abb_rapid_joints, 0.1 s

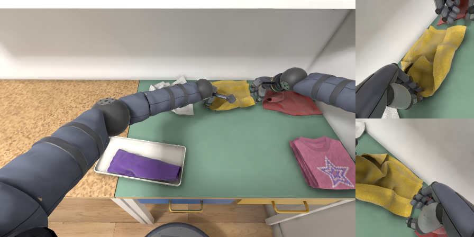R joints 84 43 -107 70 -109 33 -146, 696 -290 859, 4 0 -100, 99 15 4, 26, tips 15 26 125, 21 68 126, 4 67 125, -13 68 122, -27 70 110. L joints 67 -2 -86 51 36 -48 52, 678 -90 818, 9 -3 -100, -95 30 -9, 0, tips 15 -36 126, 22 -52 126, 4 -50 126, -12 -47 121, -28 -51 109. Torso joints 697. Base. Head 5 52. Camera 125 6 1401, 61 5 -79, 9 -100 0
T_ROB_R: MoveAbsJ [83.8,42.9,-107.2,70.2,-109.3,32.6,-146.3], vmax, fine, tool0;
T_ROB_R: g_MoveTo 26.3;
T_ROB_R: Set_thumb [14.8,26.2,124.6];
T_ROB_R: Set_index [20.9,67.5,125.6];
T_ROB_R: Set_middle [3.9,67.5,125.3];
T_ROB_R: Set_ring [-12.7,67.5,121.8];
T_ROB_R: Set_little [-27.1,70.1,109.6];
T_ROB_L: MoveAbsJ [66.9,-1.7,-86.4,51.0,36.2,-47.8,52.3], vmax, fine, tool0;
T_ROB_L: g_MoveTo 0.2;
T_ROB_L: Set_thumb [15.1,-35.9,125.6];
T_ROB_L: Set_index [21.7,-51.8,126.1];
T_ROB_L: Set_middle [3.6,-50.2,126.4];
T_ROB_L: Set_ring [-12.5,-47.1,121.3];
T_ROB_L: Set_little [-27.9,-50.7,109.3];
Set_torso [696.9];
Set_base [0.0,0.0,0.0];
Set_head [4.9,51.9];

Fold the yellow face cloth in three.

T_ROB_R: MoveAbsJ [83.8,42.9,-107.2,70.1,-109.1,32.6,-146.4], vmax, fine, tool0;
T_ROB_R: g_MoveTo 26.5;
T_ROB_R: Set_thumb [14.9,26.0,124.6];
T_ROB_R: Set_index [20.9,67.6,125.6];
T_ROB_R: Set_middle [4.0,67.5,125.3];
T_ROB_R: Set_ring [-12.7,67.6,121.8];
T_ROB_R: Set_little [-27.1,70.3,109.6];
T_ROB_L: MoveAbsJ [66.8,-1.8,-86.4,50.6,36.2,-47.6,52.2], vmax, fine, tool0;
T_ROB_L: g_MoveTo 0.0;
T_ROB_L: Set_thumb [17.1,-61.9,115.6];
T_ROB_L: Set_index [19.7,-36.8,120.1];
T_ROB_L: Set_middle [4.6,-43.2,122.4];
T_ROB_L: Set_ring [-12.5,-46.8,121.1];
T_ROB_L: Set_little [-27.7,-48.9,109.2];
Set_base [-0.2,0.0,0.0];
